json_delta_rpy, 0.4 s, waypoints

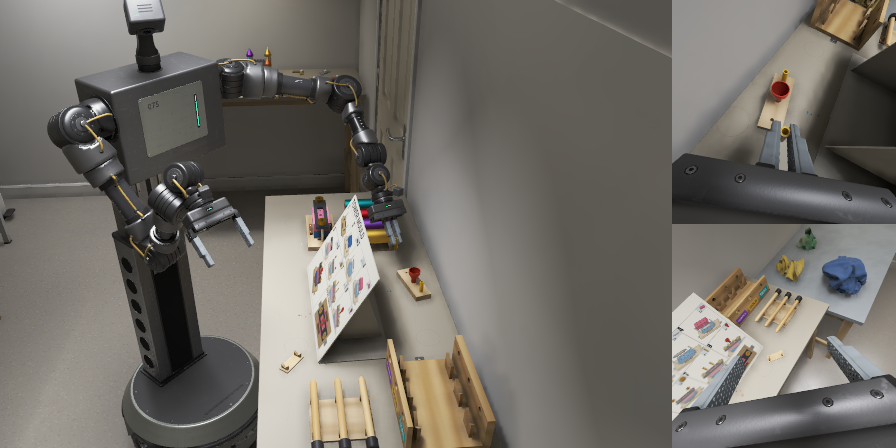R 556 -200 1197, 73 -6 -68, -8 -100 0, 106. L 652 375 975, 63 -32 -71, -46 -89 0, 10. Base. Camera 1453 -922 1968, -53 66 -53, 78 63 0

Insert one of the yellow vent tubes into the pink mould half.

{"right": {"position": {"x": -0.3, "y": 0.2, "z": 0.2}}, "left": {"position": {"x": -162.0, "y": 17.6, "z": 34.0}, "rotation": {"roll": -0.5, "pitch": 0.4, "yaw": -11.6}, "grip": 0.00}}
